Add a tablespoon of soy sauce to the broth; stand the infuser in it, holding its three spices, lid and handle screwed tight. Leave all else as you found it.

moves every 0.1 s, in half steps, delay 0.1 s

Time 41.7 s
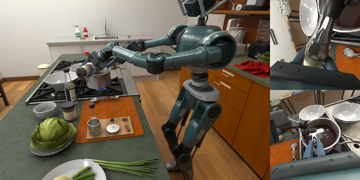C526 R452588520419558493492500600013e512569596 L424584484421560492560577480057e525559439

L502514501513500495500
hold
hold
hold
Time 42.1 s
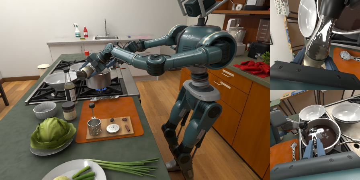C526 R452588520419558493492500600013e512569596 L424587484422563497563577486057e525560439

L500498500
hold
hold
hold
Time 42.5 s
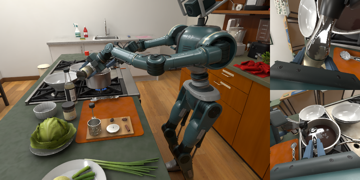C526 R452588520419558493492500600013e512569596 L424587484422563497563577486057e525560439

hold
hold
hold
hold
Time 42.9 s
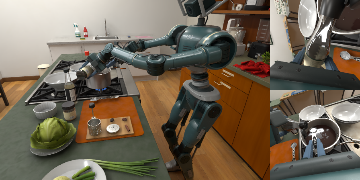C526 R452588520419558493492500600013e512569596 L424587484422563497563577486057e525560439

R501500498464526496500 L503506504512500497500
R501498498430550493500 L503514508526500493500
R500500500418558491500 L505518509533500492500
R499498502418560491500 L506516505535498492500
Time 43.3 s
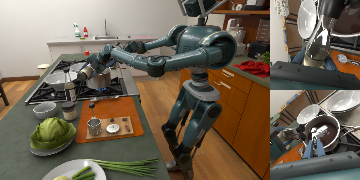C526 R452588520419558493516533593013e513574594 L424589485425566505566575495057e525562438

R500498500418560491500 L512510493535494492500
R501498498418560491500 L518502482535490492500
R501500498418560491500 L519498474536488495500
R502500501418560491500 L519498474535486497500
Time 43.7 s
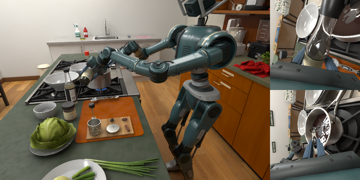C526 R452588520419558493551576541013e516585590 L427591483428567519570569519057e527566432

R501498503418560491500 L519498474533486496500
R500498500423556494500 L519498474534486494500
R500500500453534497500 L520498472536486495500
R500500500489508499500 L520498472535488497500
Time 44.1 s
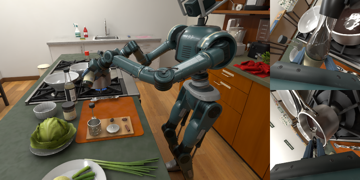C526 R452588520419558494558578476013e521596582 L431591478428564527569560540057e532572423

R500498500532476502500 L525496472533488496500
R501498498568452506500 L530496470533486496500
R502500501582442509500 L541498466534486499500
R502502501582440509500 L554500462534486499500e560548454
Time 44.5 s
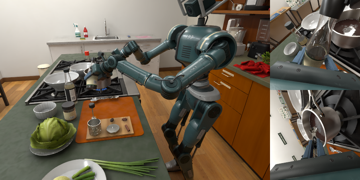C526 R452588520419558494558581509013e519592585 L437591470427557537565542563057e539578415

R503500499582440509500 L570500456533484501500e575548447
R503500499582440509500 L581500453532484502500
R500500500582440509500 L588502452531484504500
R500500500582440509500 L593504452529486505500
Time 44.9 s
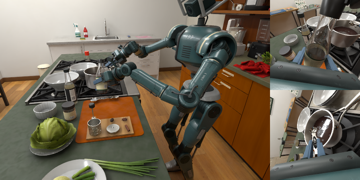C526 R452588520419558494538561570013e515581592 L451591461423548541558526578057e555588403

R502500501582440509500 L595504451529486505500
R501498494576444508500 L593504450527484504500
R497490465548464506500 L587512453525486503500
R494482430517484502500 L577526460523488502500
